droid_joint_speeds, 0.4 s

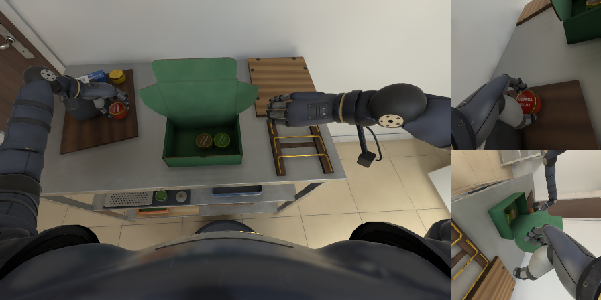R joints 53 78 -63 139 75 -36 -51, 427 -170 193, 66 9 -74, -13 99 0, 68, tips 15 5 124, 21 88 125, 4 88 125, -12 89 122, -28 91 109. L joints 31 44 -12 71 74 -76 -54, 577 402 41, 0 0 -100, -67 74 0, 48, tips 15 -15 124, 24 -78 125, 6 -78 125, -10 -40 58, -21 -40 53. Torso joints 798. Base. Head -1 62. Camera 115 0 589, 46 0 -89, -1 -100 0

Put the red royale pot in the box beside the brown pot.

[0.00, 0.00, 0.00, 0.01, 0.00, 0.00, 0.00, 0.29, 0.000, 0.000, 0.000, 0.000, 0.000, 0.000, 0.000, 0.000, 0.000, 0.000, 0.000, 0.000, 0.000, 0.000, 0.000, -0.20, 0.23, 0.16, 0.75, 0.05, -0.17, 0.60, 0.65, -0.001, 0.008, 0.004, 0.001, -0.005, 0.001, 0.000, -0.002, 0.001, 0.000, -0.002, -0.002, -0.001, -0.002, -0.003, 0.000, 0.000, 0.000, 0.000, 0.00, 0.00]
